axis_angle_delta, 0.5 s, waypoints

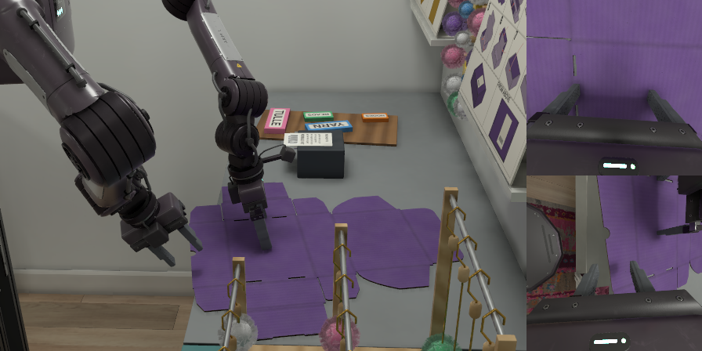R 307 -72 47, 48 26 -84, 87 1 50, 50. L 464 49 17, 22 0 -98, 0 -100 0, 110. Base. Camera 386 -1223 767, 6 89 -44, 100 -7 -2

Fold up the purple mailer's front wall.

right position: 2.9 -1.0 -3.3; rotation: 0.10 -0.21 0.97 2.1
left position: -0.2 0.1 -0.8; rotation: -0.02 0.99 -0.16 0.6; gripper: 11.0
base: 0.0 0.0 0.0
